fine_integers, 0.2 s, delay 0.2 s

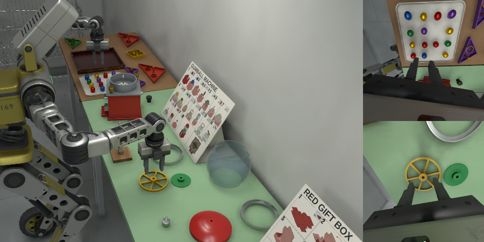R 410 -443 67, 1 0 -100, 100 -2 1, 48. L 379 363 157, 0 0 -100, 97 -26 0, 26. Base. Camera 29 -1518 1024, 34 77 -54, 92 -38 5
40989,-44349,6702,22439,21966,135,4778,37905,36303,15688,24870,19140,-10,2614,0,0,0

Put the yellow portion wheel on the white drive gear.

40974,-44420,6181,22422,21958,87,4778,37909,36311,15677,24872,19142,-11,2614,8,0,0
